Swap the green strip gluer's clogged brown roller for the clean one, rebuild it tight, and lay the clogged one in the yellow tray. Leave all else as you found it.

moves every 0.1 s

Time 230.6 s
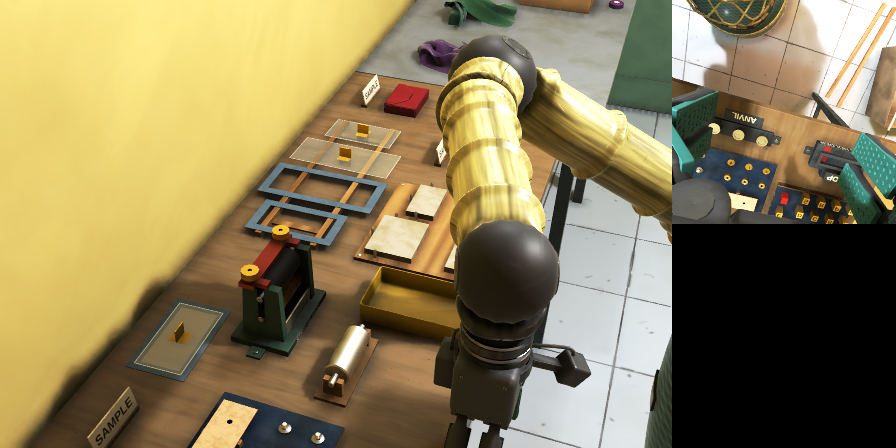C535 R537669394500600500465500406112e553625512

hold
R497501507500506500500
R492502519500515500500
R486504533500526500500
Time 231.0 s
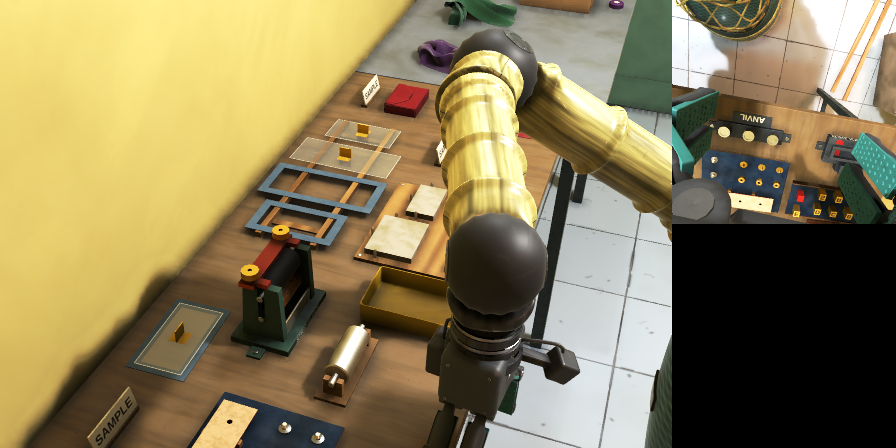C535 R535670399500600500451500413112e553624516

R482505543500536500500
R479506548500543500500
R479506550500546500500
R479506549500547501500
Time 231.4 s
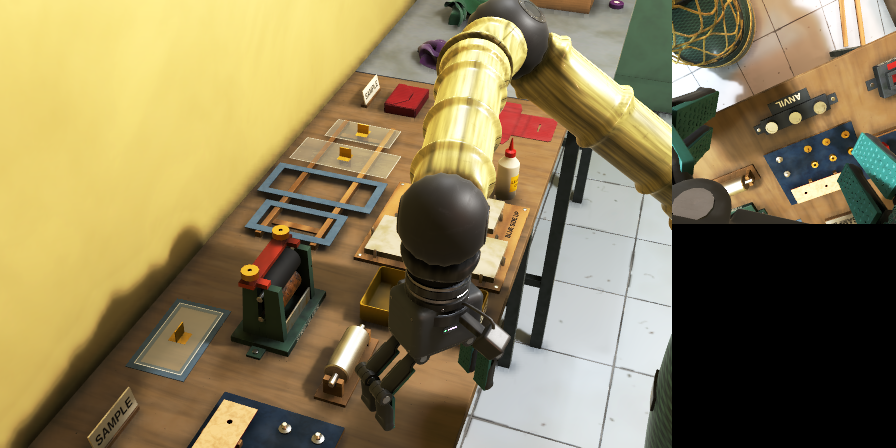C535 R526673420500600499408500460112e559619533

R479506549500547501500
R478506549500549500500
R479506550500551500500
R479506549501551500500
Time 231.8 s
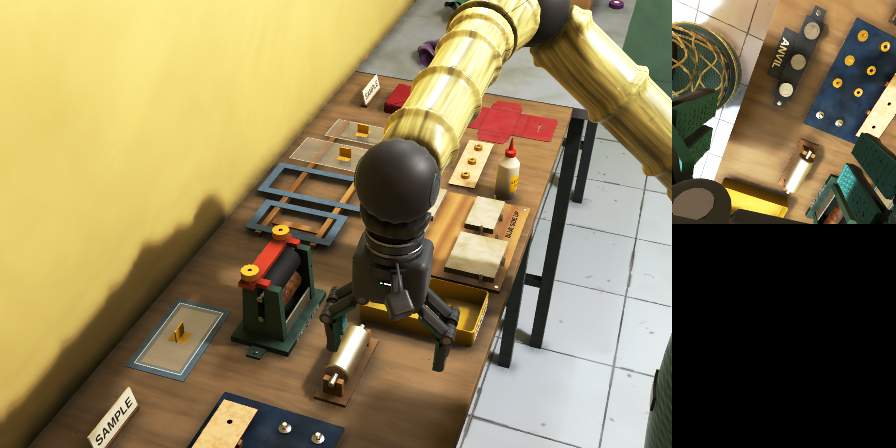C535 R516676441500600499406500533112e569612547

R480505548501551500500
R479505547500551501500
R479506548500552501500
R480506548500551501500
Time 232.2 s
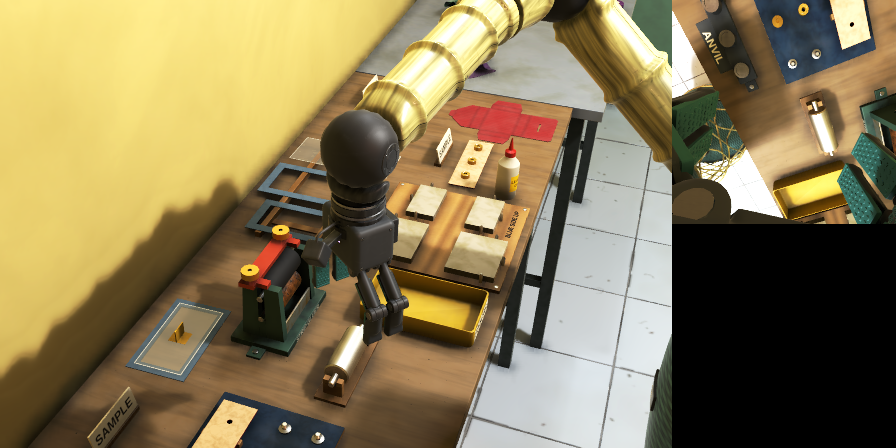C535 R507678462500600500457500590112e579606555

R480506547501551500500
R480506547501551500500e519485502
R479506548501552501500e518485501
R479505549501551501500e515487500
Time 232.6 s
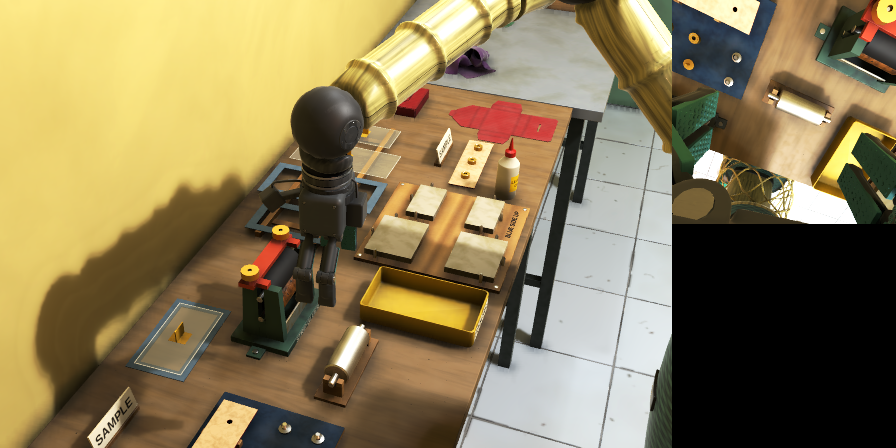C535 R499681480500600500523500597112e587601557

R479506549500551501500e512489499
R479506549500550501500e510491497
R479506548501549501500
R479506549501548500500
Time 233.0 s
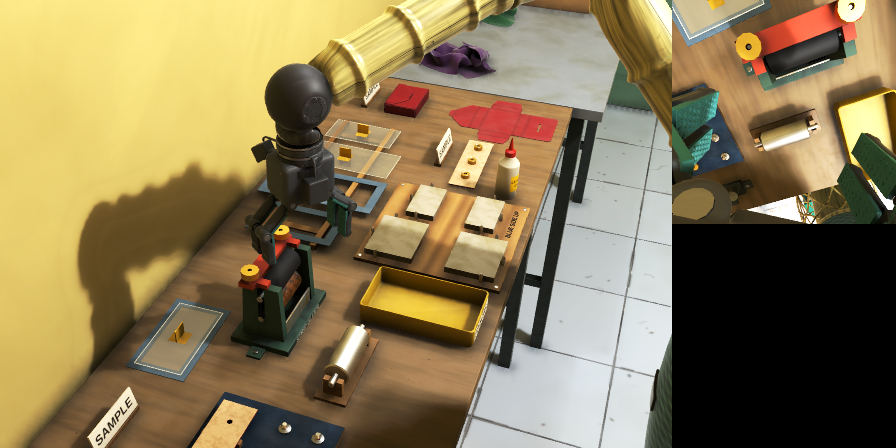C535 R488684504500600500588500547112e591597557

R479506548500546500500
R479506548500544501500e498502500
R480506547501542501500e495509508
R483505540501535500500e494509507
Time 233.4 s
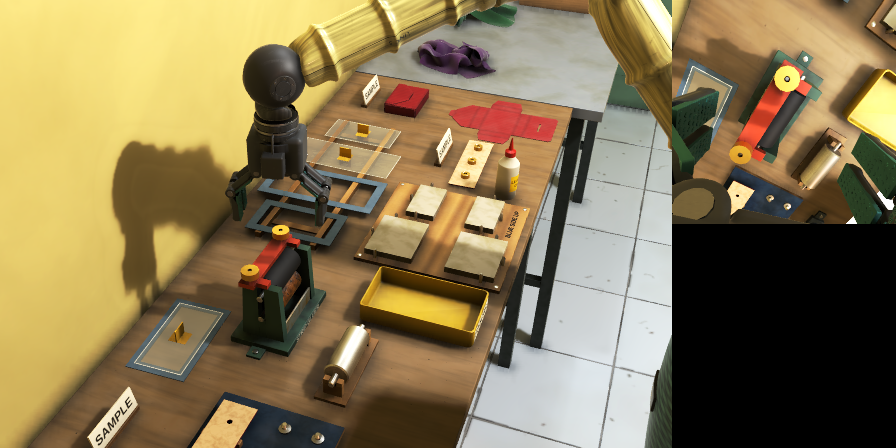C535 R479687524500600500599500484112e590598558

R487505530501525500500
R492502516501514501500
R497500505501505501500
hold
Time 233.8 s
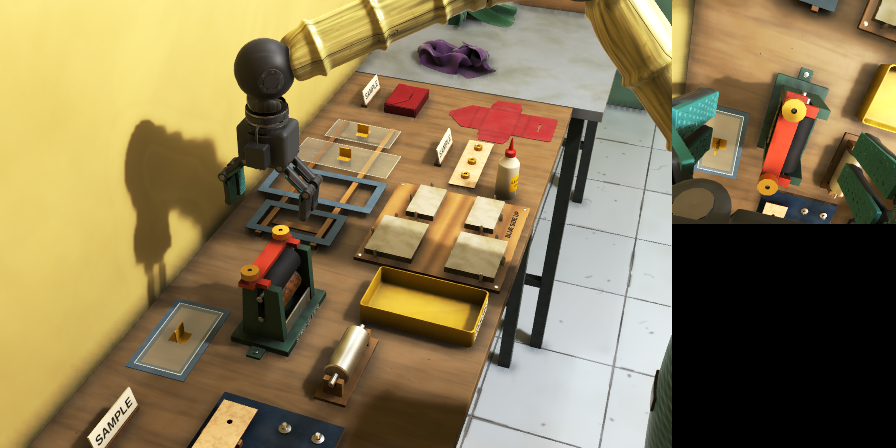C535 R476688531500600500594500466112e589600558

R501500499500500500500
R501500499500500500460
R503504501500502500460e501502507
R507513504500507500460e503507516
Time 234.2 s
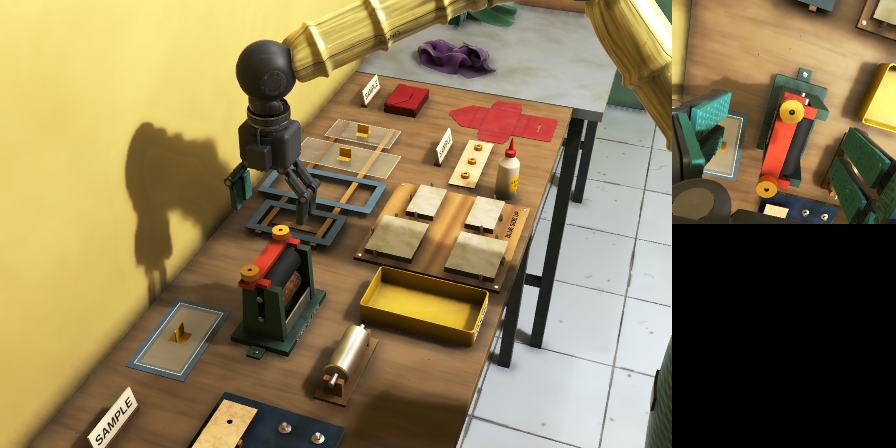C535 R477689531500600500593500463087e589600559

R508520505499509500460e503508516
R506523504499509500468e500506509
R503521501500506500500
R501518499
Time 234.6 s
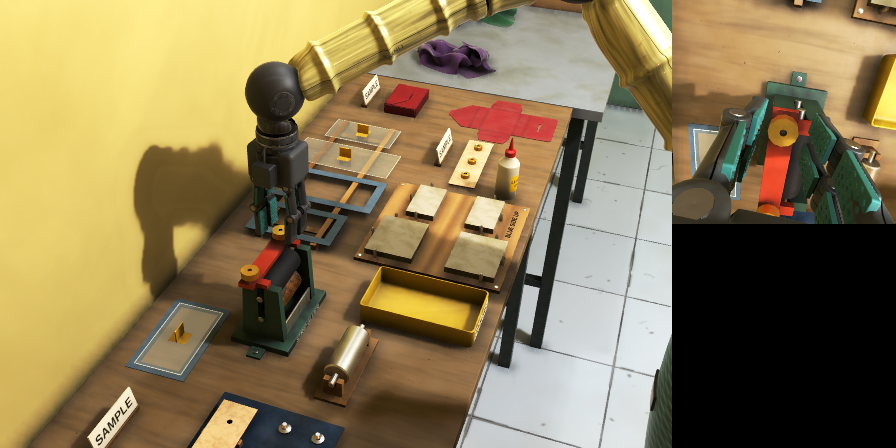C535 R479699532500600500588500453042e589602563

R500511499
R500504500
hold
R500500500500500500471
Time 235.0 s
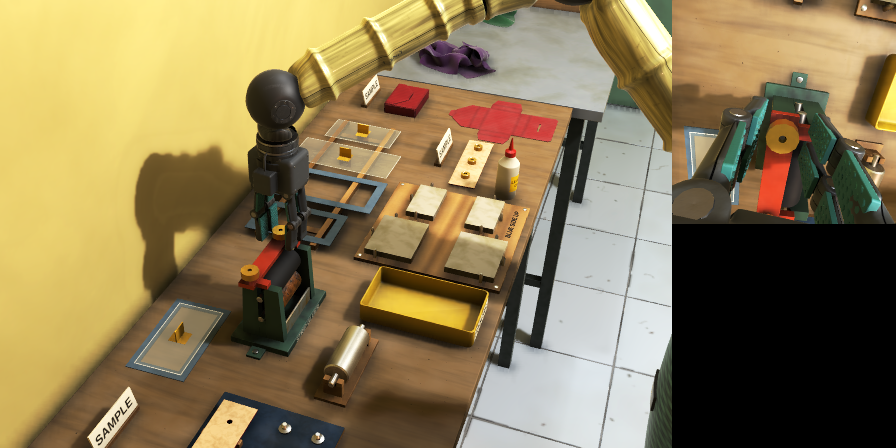C535 R479701532500600500588500453042e588603564

hold
hold
hold
hold
hold
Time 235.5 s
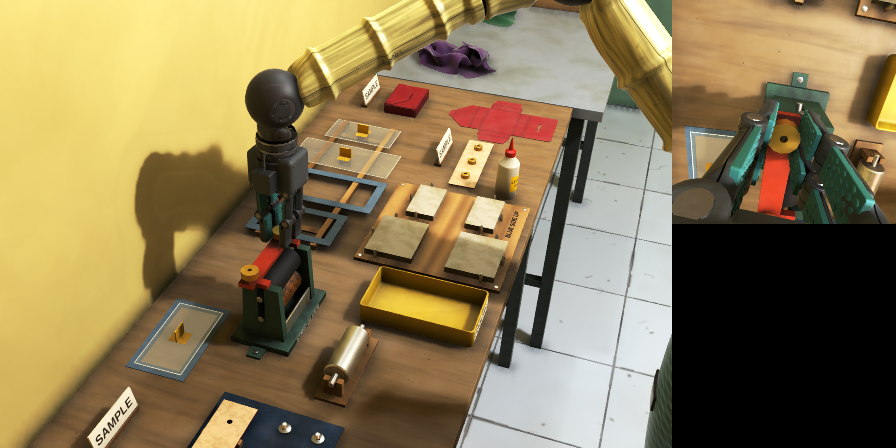C535 R479700532500600499588500453023e588603564

R501500499500483500500
R501501499500465500500
R501501499500453500500
R501501499500447500500
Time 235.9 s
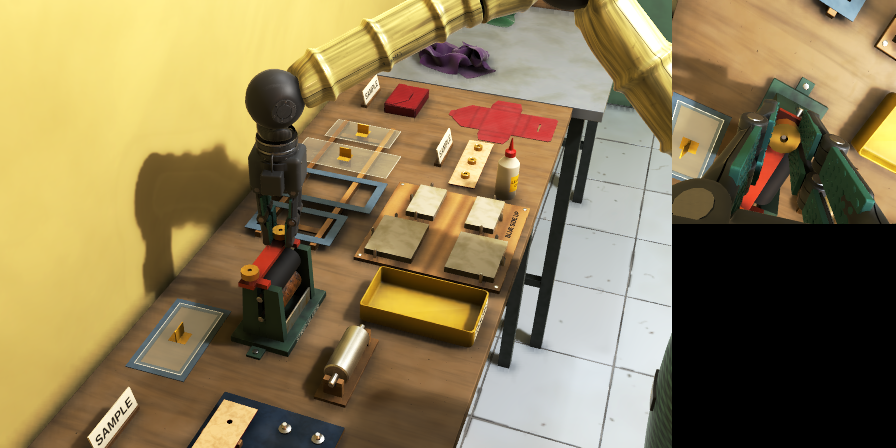C535 R479700532500600500600500495023e588608570

R501501499499445500500
R501501499499445500500
R501501499499445500500
R501501499500444500500
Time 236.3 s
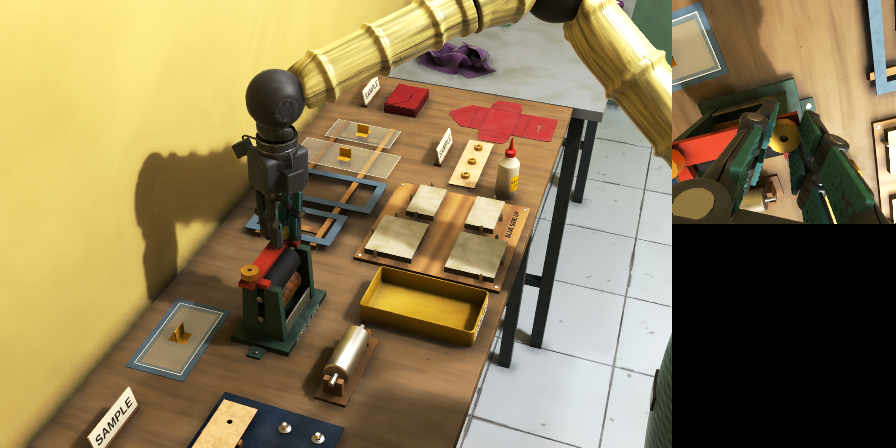C535 R479700532500600500579501561023e587617579

R501501499500443500500
R501501499500444499500
R501501499500444499500
R501501499500445500500
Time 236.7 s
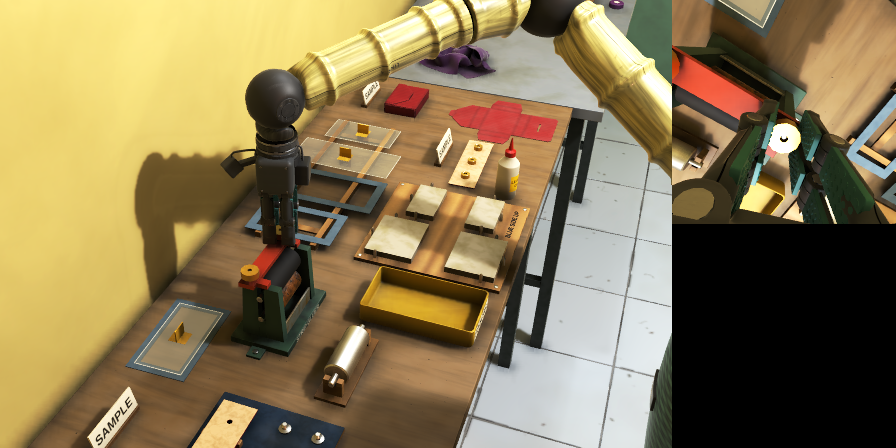C535 R479700532500600500498500600023e585626586

R501501499500445500500
R501501499500446500500
R501501499500447500500
R501501499500447500500
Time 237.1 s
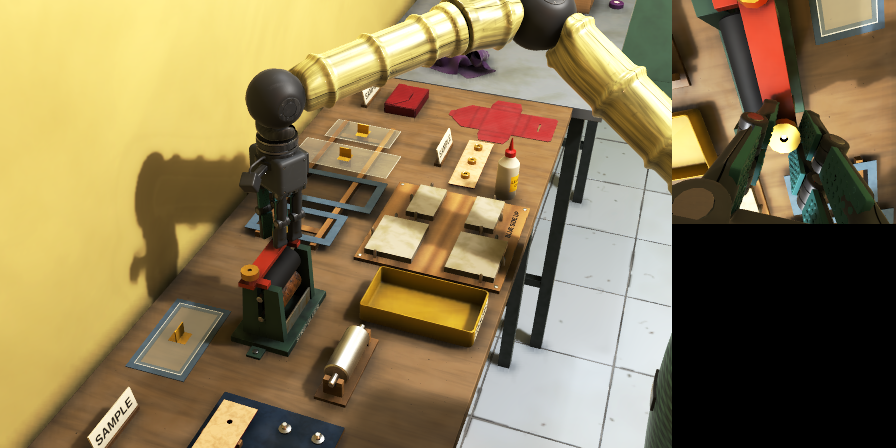C535 R479700533499600499427500568023e584634591

R501501499500446500500
R501501499500446500500
R501501499500446500500
R501501499500447500500
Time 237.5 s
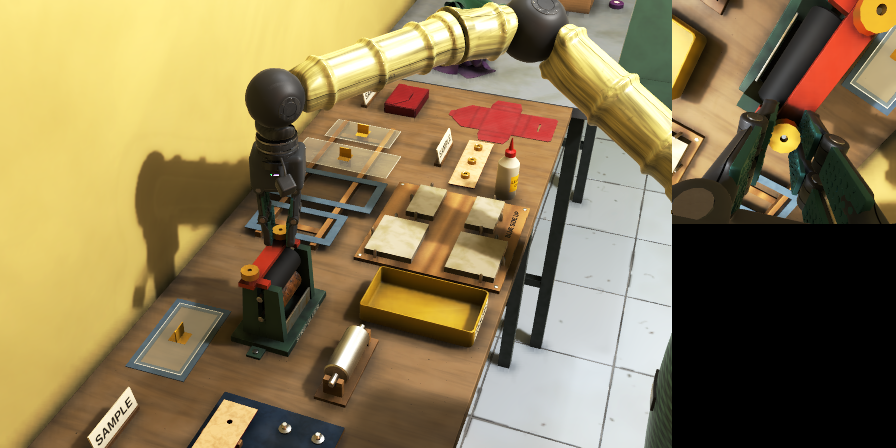C535 R479700533500600499400500496023e582640594

R501501499500447500500
R501501499500447500500
R501501499500447500500
R501501499500447501500
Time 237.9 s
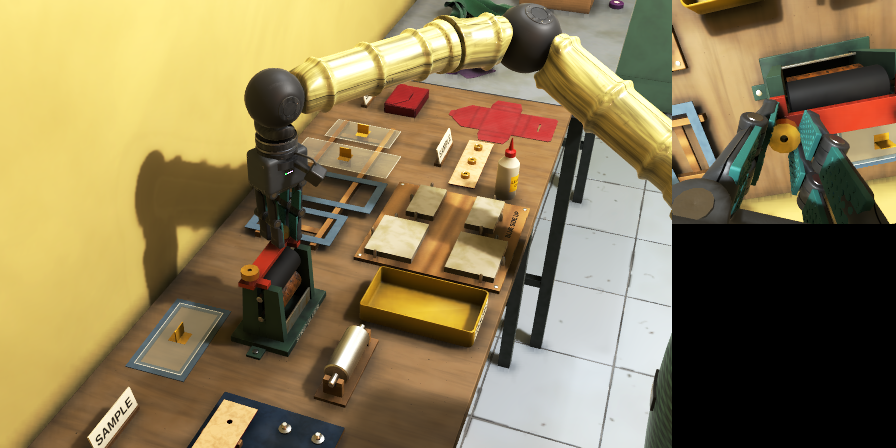C535 R479700533500600499432499427023e581646595

R501501499500449501500
R501501499500453500500
R501501499500464500513
R501501498500481500500
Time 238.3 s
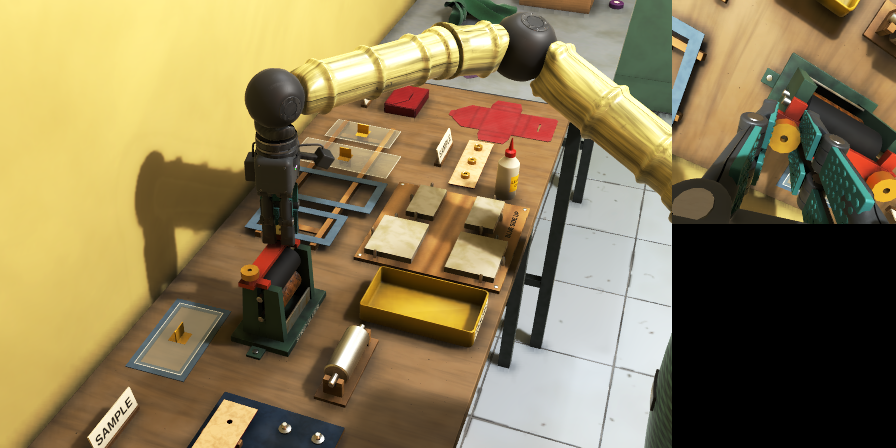C535 R479700533500600499492499400023e580650597

hold
hold
R500500500500508500500
R500500500500524500500
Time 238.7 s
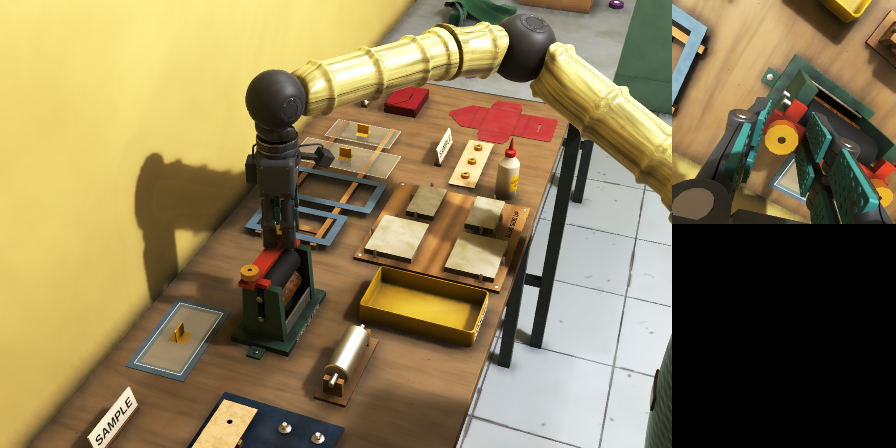C535 R479700532500600499492499400036e580650597

R500500500500538500500
R500500500500547500500
R500500500500551500500
R500500500500553500500
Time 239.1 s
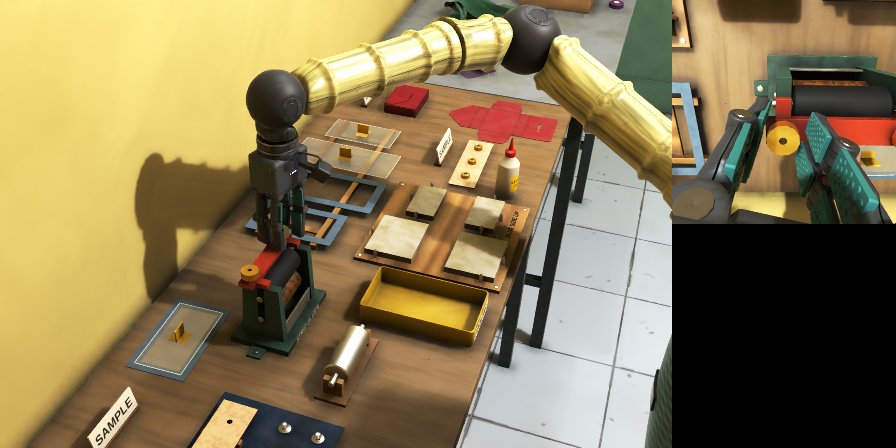C535 R479700532500600499433499426036e581645595

R500500500500553500500
R500500499500552500500e502490496
R500500499500552500500
R500500500499553500500
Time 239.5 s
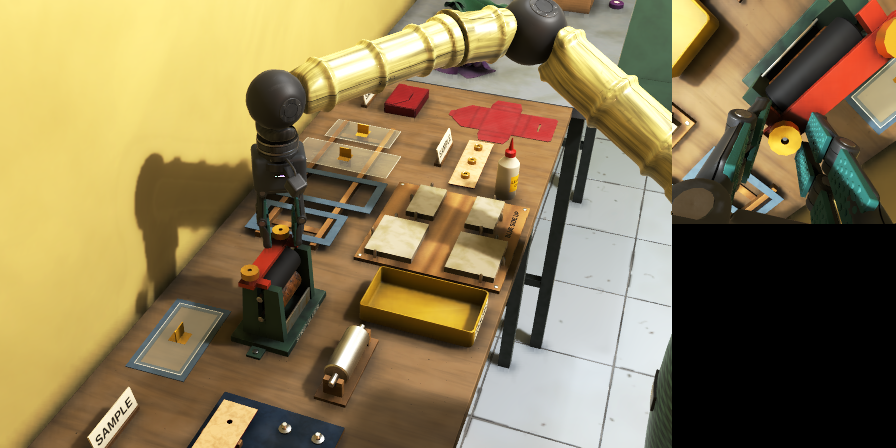C535 R479700532500600500400500495036e582640593

R499500500499553500500
R500500499500553500500
R500500499500553500500
R500500499500553500500
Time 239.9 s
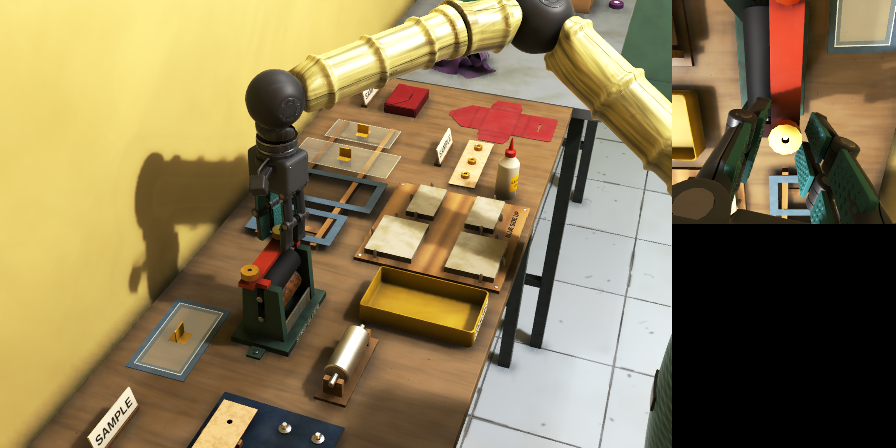C535 R479700532500600499426501567036e584634591

R500500500500553500500
R500499500500553500500
R500499500500555500500
R500499500500555500500
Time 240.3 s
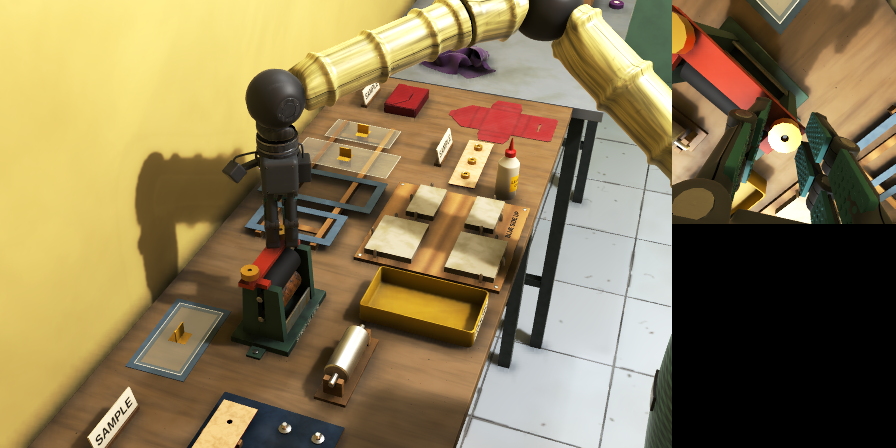C535 R479700532500600499498501600036e585626586

R500500500500555500500
R500500500500555500500
R500499500500555500500
R500499499500555500500
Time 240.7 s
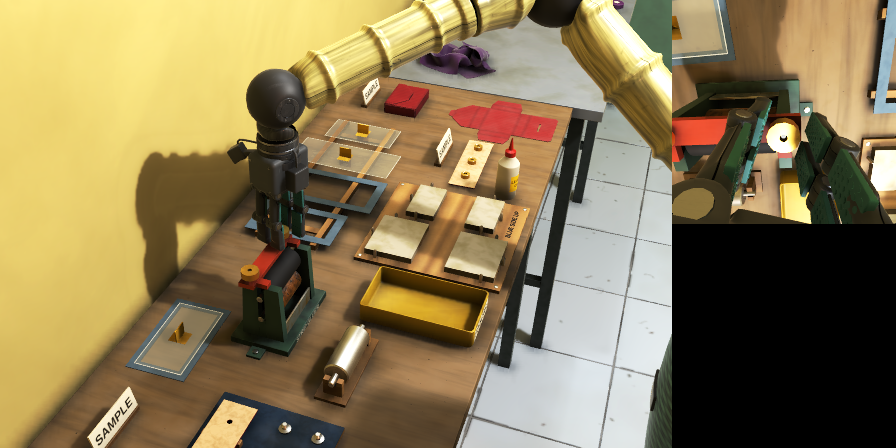C535 R479700532500600499564501577036e587618580

R500499500500555500500
R500499500500555500500
R500499500500555500500
R500500499500551499500
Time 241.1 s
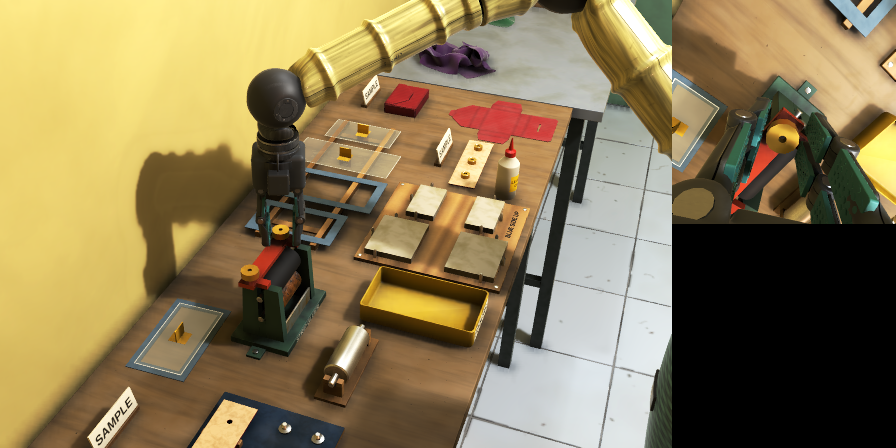C535 R479700533499600499600500495036e588609571

R500499499500544499500
R500500500500528500500
R500499500500511500500
hold
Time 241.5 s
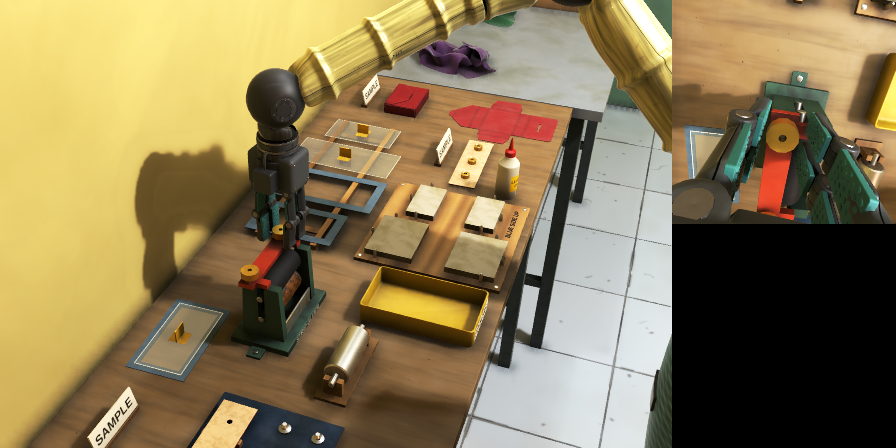C535 R479700532500600499588500453036e588604565

R500500500500500500482
hold
hold
hold
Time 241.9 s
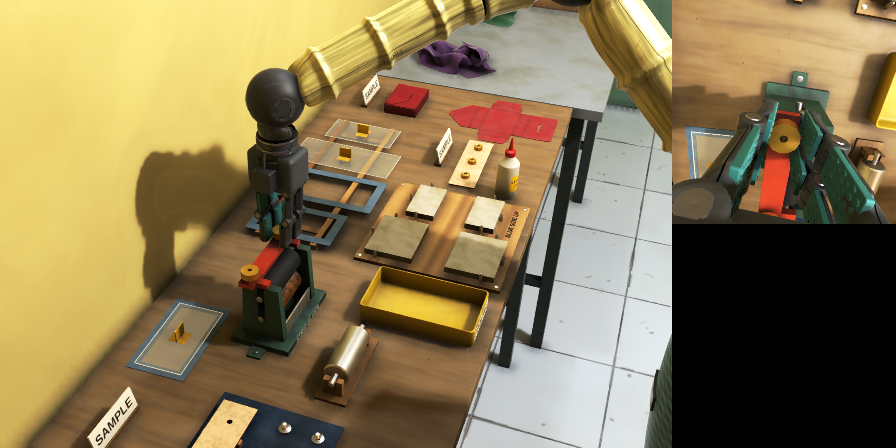C535 R479700532500600499588500452024e588604565

hold
hold
R501500499500482500490
R501500499501464500500
R501500499500453500500
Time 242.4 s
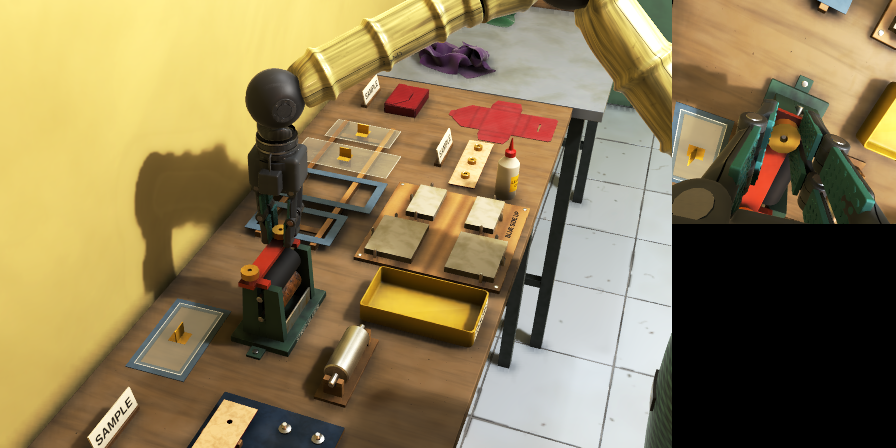C535 R479700532500600500599500484024e588607568

R501500499500447500500
R501500499500444500500
R501500499500444500500
R501500499500443500500
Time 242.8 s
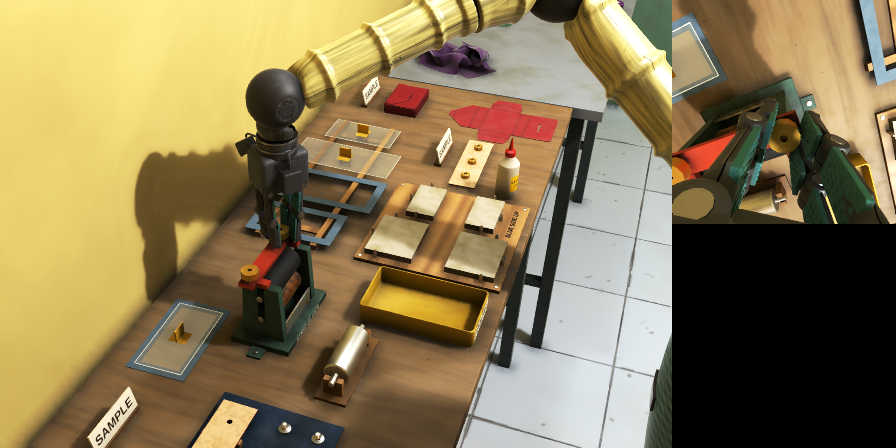C535 R479700532500600500585501553023e587616578

R501500499500444500500
R501500499500444500500
R501500499500443499500
R501500499500443499500
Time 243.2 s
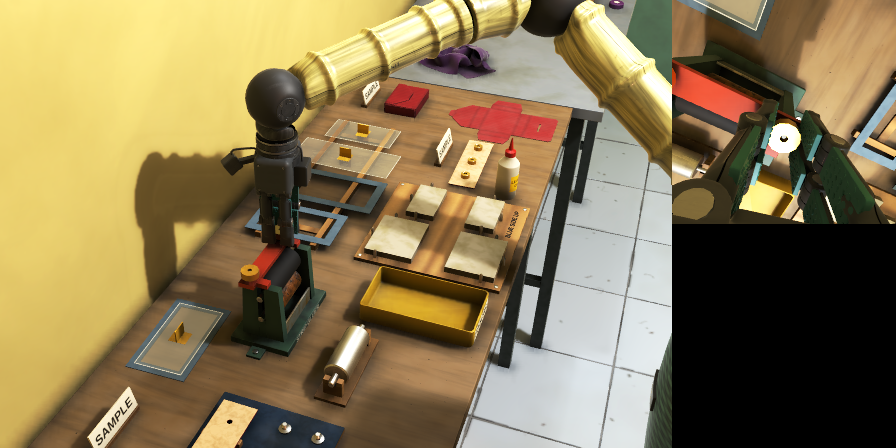C535 R479700532500600500518500598023e585625585

R501500499500444500500
R501501499500446500500
R501501499500446500500
R501501499500446500500
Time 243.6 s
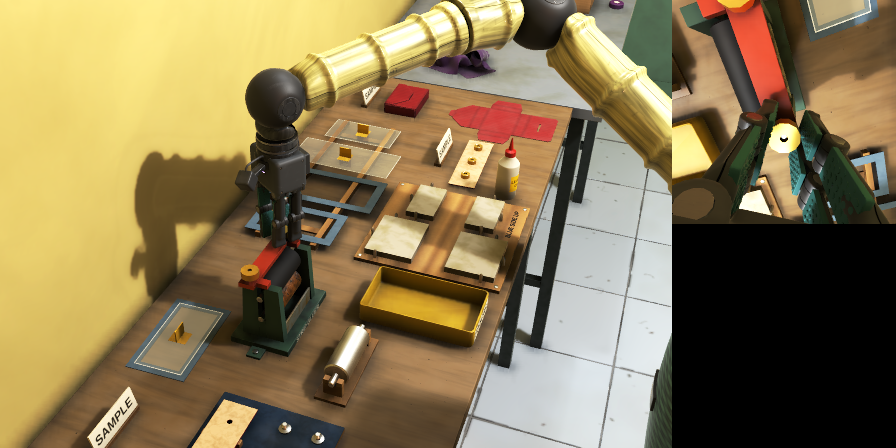C535 R479700533500600500434500575023e584632590

R501501499500447500500
R501501499500447500500
R501501499500446500500
R501501499500446500500
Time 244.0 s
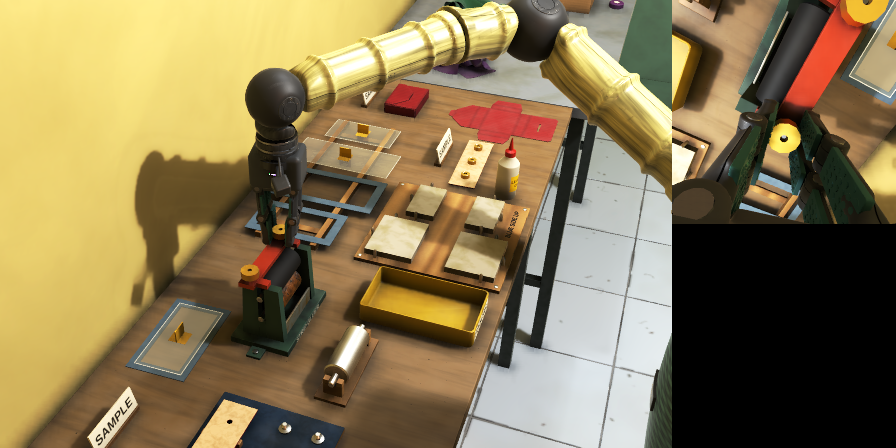C535 R479700533500600499400500506023e583639593

R501501499500447500500
R501501499500447500500
R501501499500447500500
R501501499500446500500
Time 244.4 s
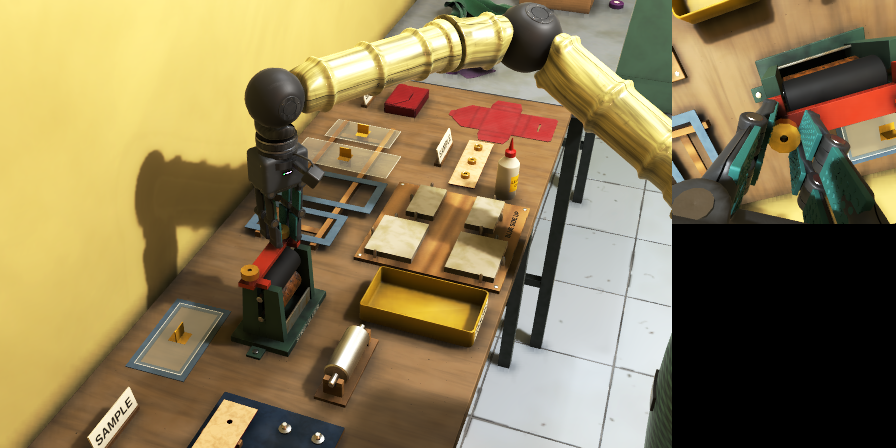C535 R479700533500600499425499434023e581645595

R501501499500446500500
R501501499500449500500
R501501498500453500500
R501501498500464500513
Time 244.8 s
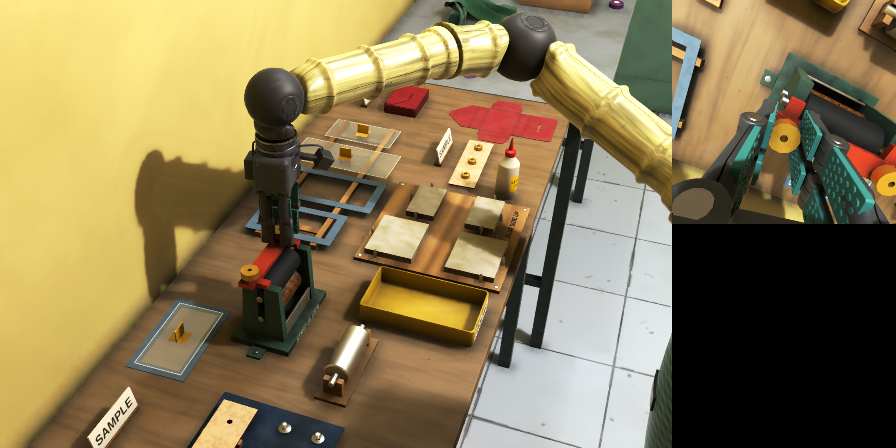C535 R479700533500600499486499401023e580650596

R501501498500481500500
hold
hold
R500499500500508500500
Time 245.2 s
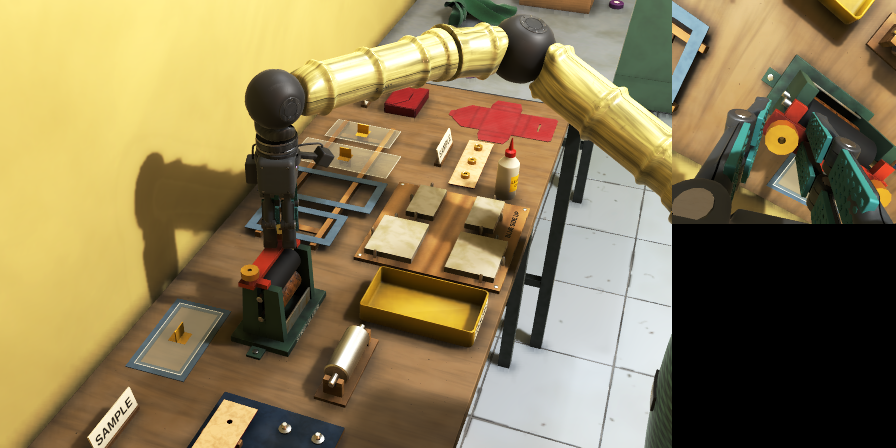C535 R479700532500600499495499400036e580651597

R500499500500524500500
R500499500500539500500
R500500500500547500500
R500499500500551500500
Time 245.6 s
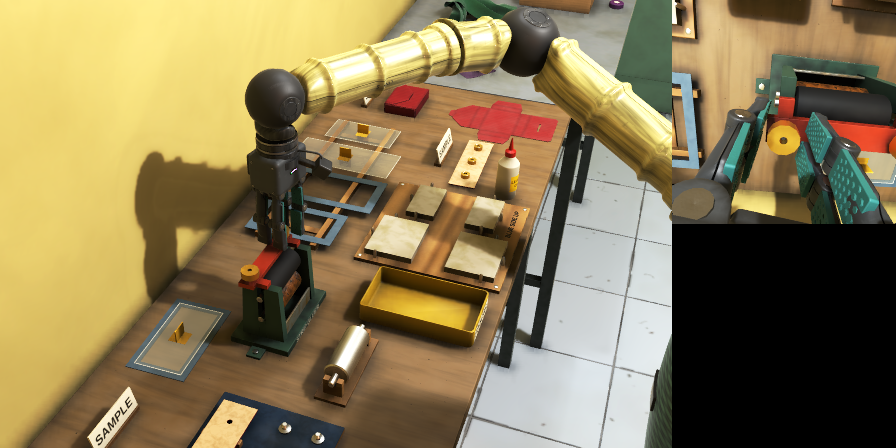C535 R479700533500600499440499420036e581647596

R500500499500552500500
R500500499500552500500e502490497
R500499500500552500500
R500500501500553500500
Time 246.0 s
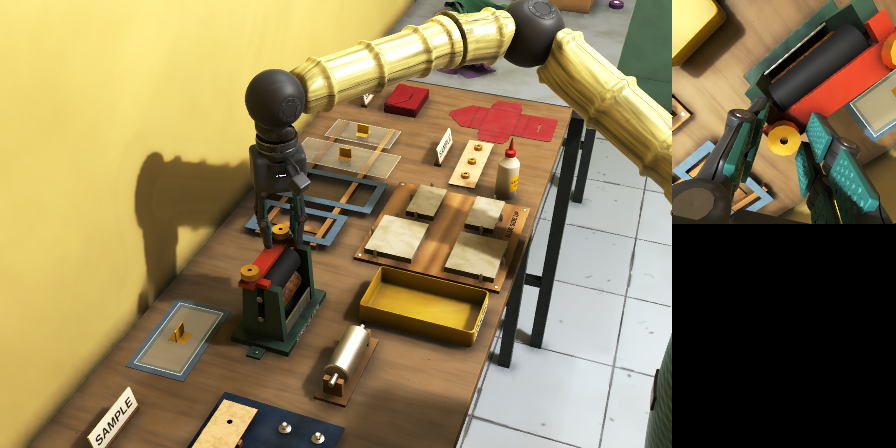C535 R479700532500600499401500486036e582642594

R500499500500553500500
R500499499500553500500
R500499500500553500500
R500499500500552500500
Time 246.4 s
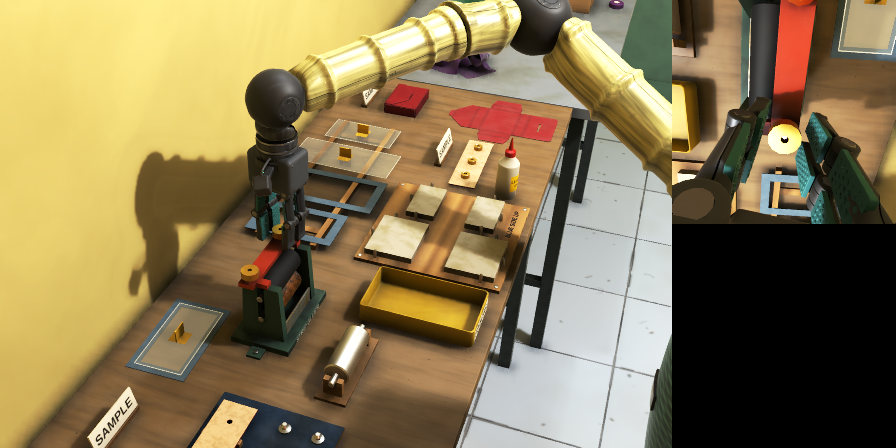C535 R479700532500600499415500553036e583636592

R500499499500552500500
R500500499500552500500
R500500500500553500500
R501499500500554500500
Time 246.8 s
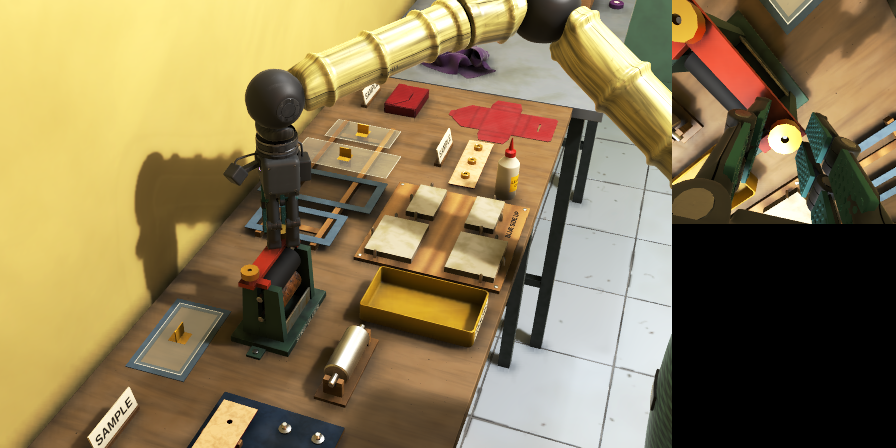C535 R479700532500600499487501599036e585628588

R500499500500555500500
R500499500500555500500
R500499500500555500500
R500499500500556500500
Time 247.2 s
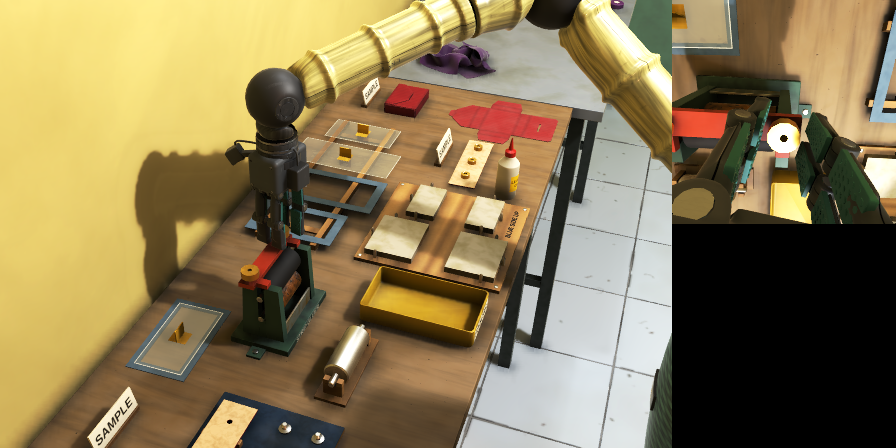C535 R479700532500600499564501577036e586620582

R501500499500555500500
R500500500500555500500
R500499500500555500500
R500499500500555500500
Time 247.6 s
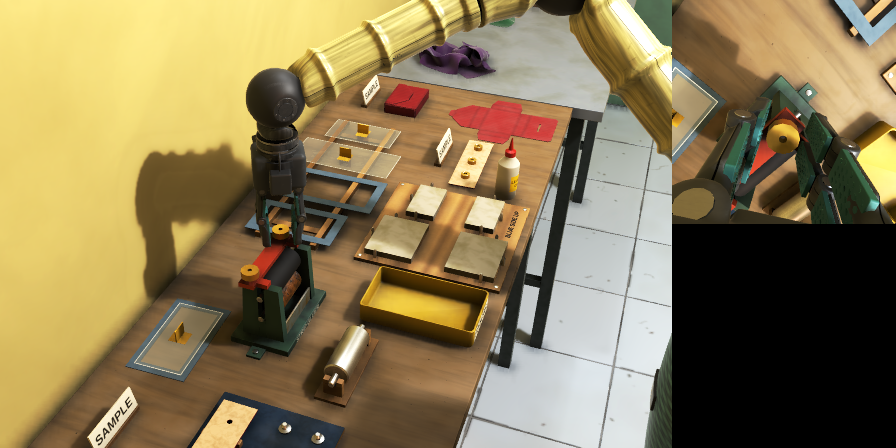C535 R479700533500600499599500515036e588611574

R500499499500550500500
R500499500500544500500
R500500500500528500500
hold
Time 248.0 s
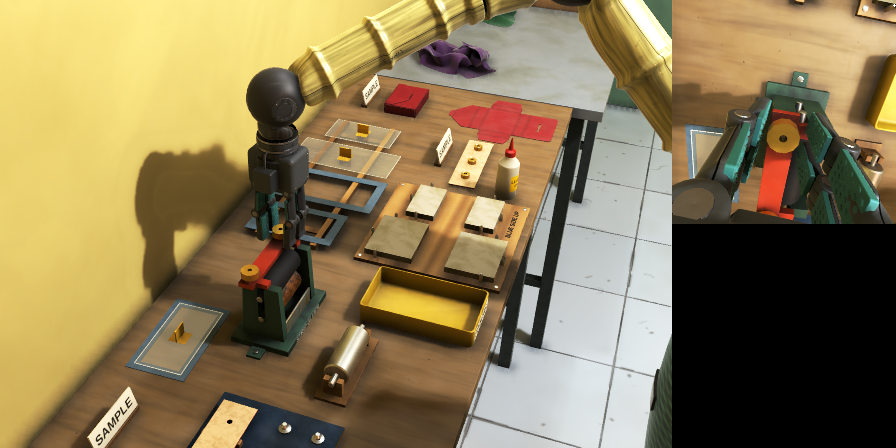C535 R479700532499600499588500453036e588605566

hold
R500500500500500500481
hold
hold
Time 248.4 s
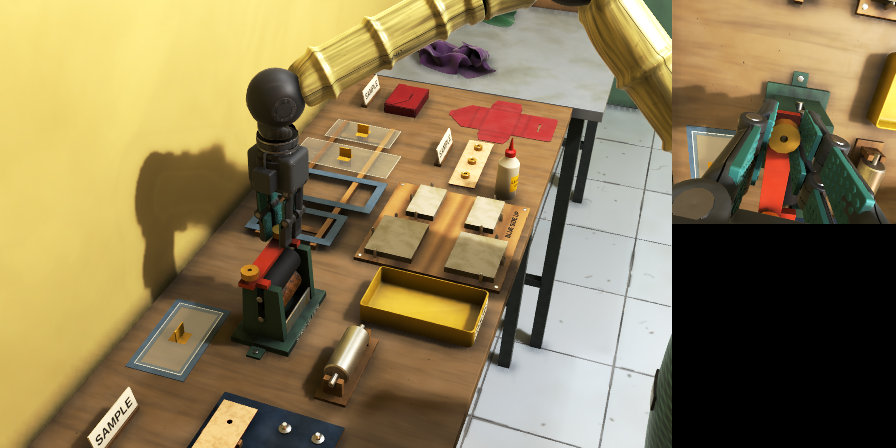C535 R479700532499600499588500453024e588604566

hold
hold
R501499500500500500492
hold
hold
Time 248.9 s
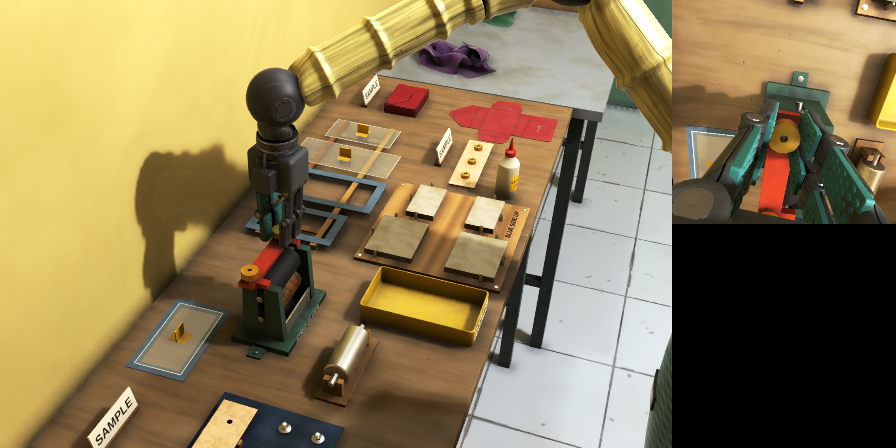C535 R479700532499600499588500453023e588604566

R501500499500483500500
R501500499500464500500
R501500499500453500500
R501500499500447500500
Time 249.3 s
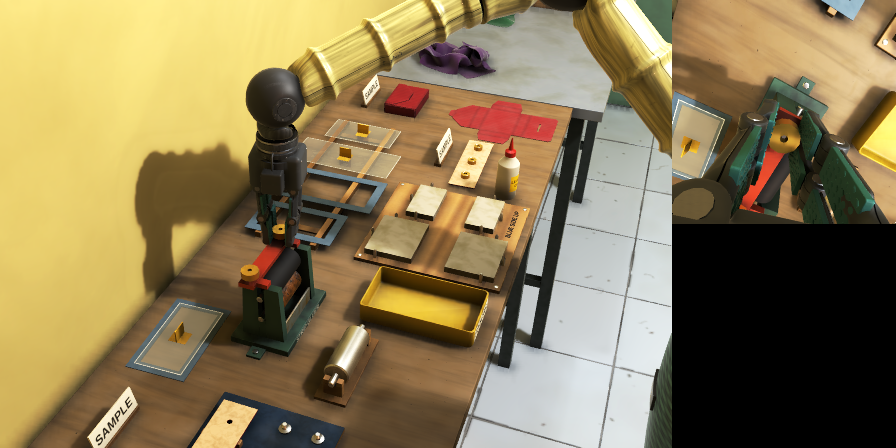C535 R479700532500600499600500494023e588609572

R501500499500444500500
R501500499500444500500
R501500499500444500500
R501500499500444500500
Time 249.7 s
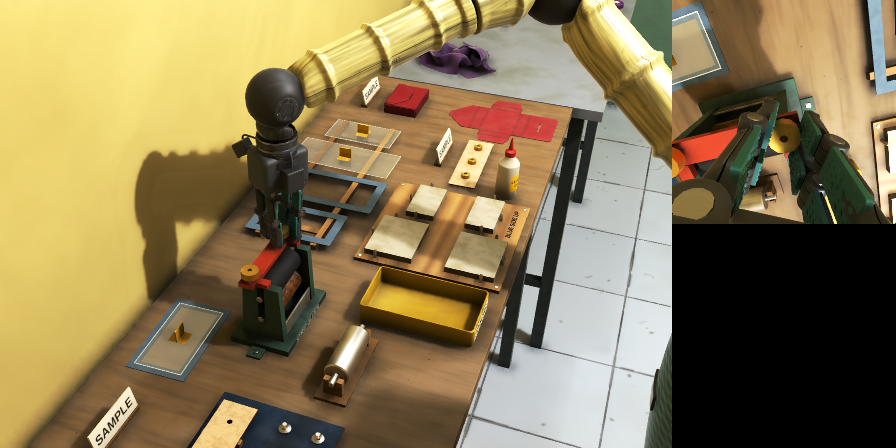C535 R479700532500600499572501569023e586618581

R501500499500444500500
R501500499500444500500
R501500499500443500500
R501500499500444500500
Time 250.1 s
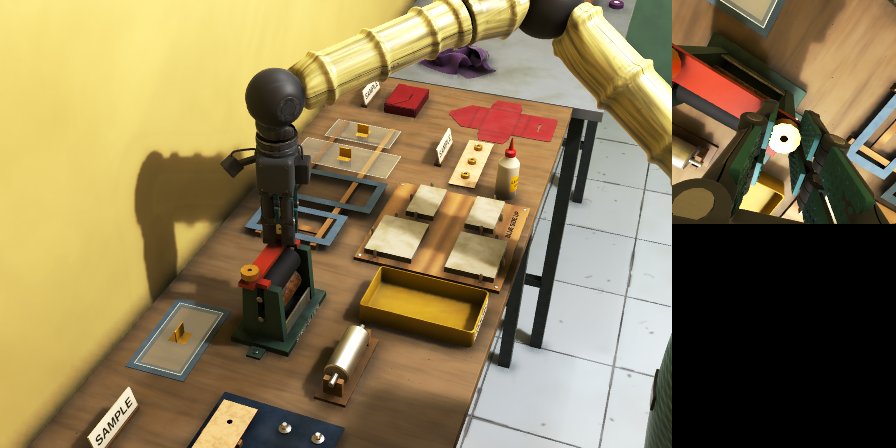C535 R479700533500600499508501600023e585627587

R501500499500446500500
R501500499500446500500
R501500499500446500500
R501500499500446500500
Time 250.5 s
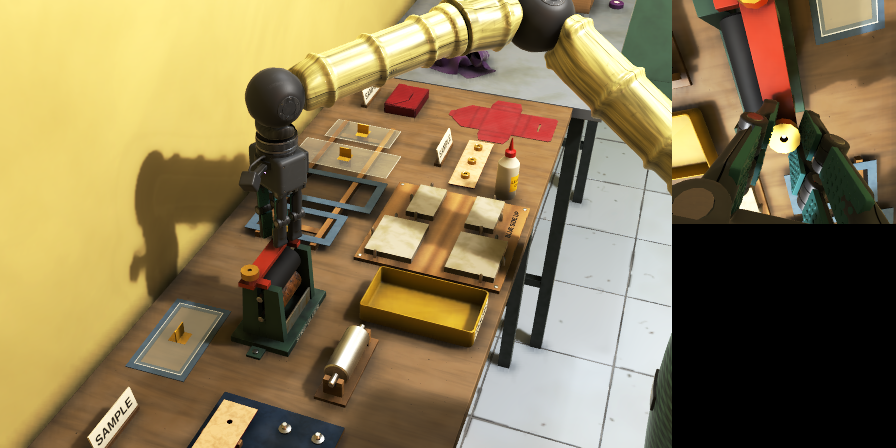C535 R479700533500600499427500568023e584634591

R501500499500447500500
R501500499500447500500
R501500499500447500500
R501500499500447500500
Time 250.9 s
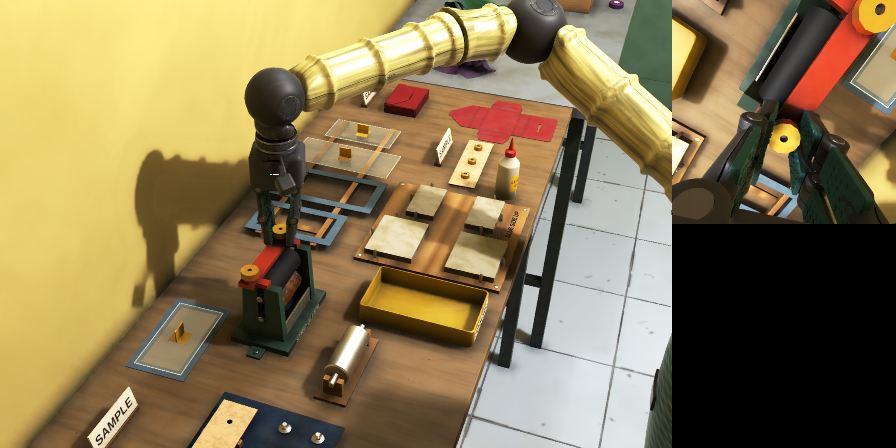C535 R479700533500600499400500496023e582641594

R501500499500447500500
R501500499500446500500
R501500499500447500500
R501500499500447501500
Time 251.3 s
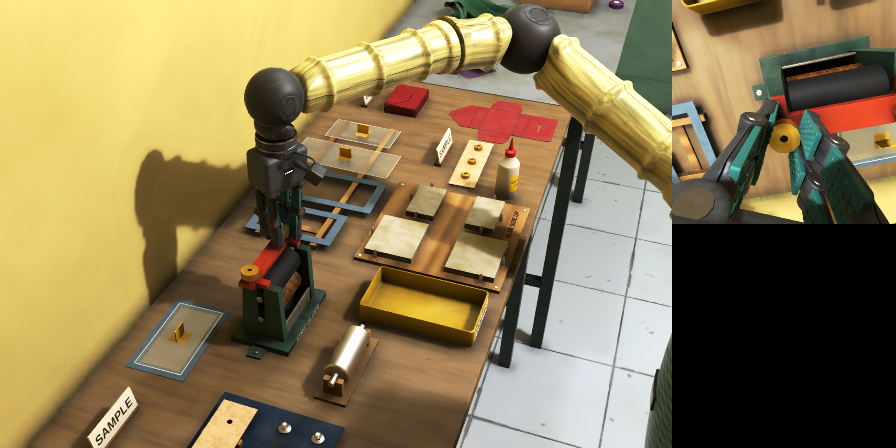C535 R479700533500600499432500427023e581646596

R501500499500448501500
R501500499500453500500
R501500499500464500513
R501500498500481500500
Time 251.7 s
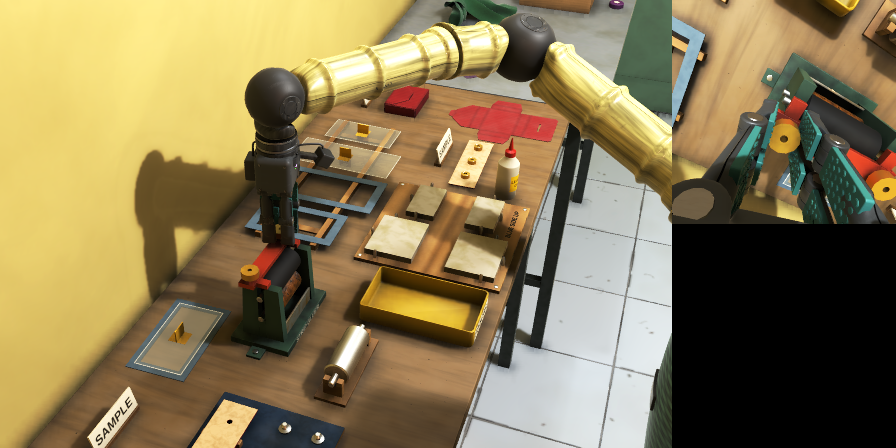C535 R479700533500600500492500400023e580650597

hold
hold
R500500500500508500500
R500500500500524500500
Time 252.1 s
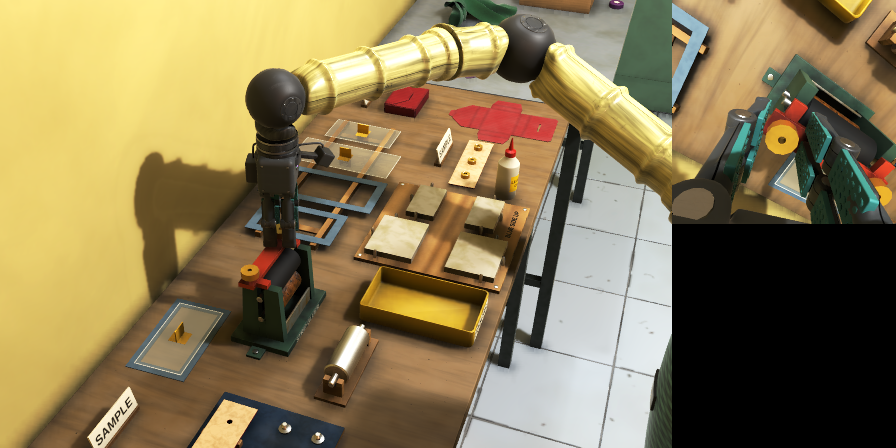C535 R479700532500600500492500400036e580650597

R500499500500538500500
R500500500500547500500e502493498
R500499500500552500500
R500500500499553500500
